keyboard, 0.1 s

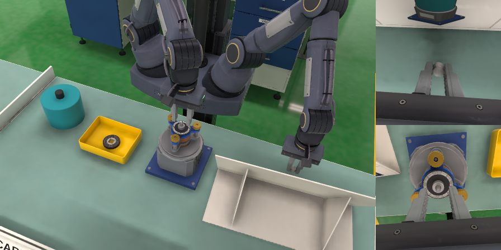R 15 712 663, 0 100 0, -94 0 35, 32. L 376 882 622, 0 100 0, -94 0 35, 17. Base. Camera 916, 3 74 67, 100 -4 0

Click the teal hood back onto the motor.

R> a15 r4 w7 z18 L> a9 r15 w1 x17
